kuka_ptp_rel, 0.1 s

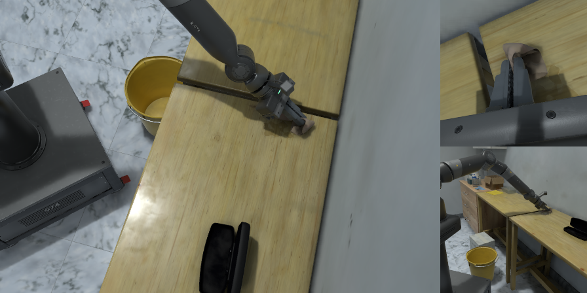R joints 17 74 -32 70 4 -5 -143, 727 -546 707, 46 -65 -61, -82 -57 0, 3. Camera 271 -885 1700, 22 34 -91, 86 -50 2

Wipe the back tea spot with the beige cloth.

PTP_REL {A1 0.73, A2 -0.01, A3 0.45, A4 -0.40, A5 -0.52, A6 0.04, A7 -0.13}
GRIP(0.1)
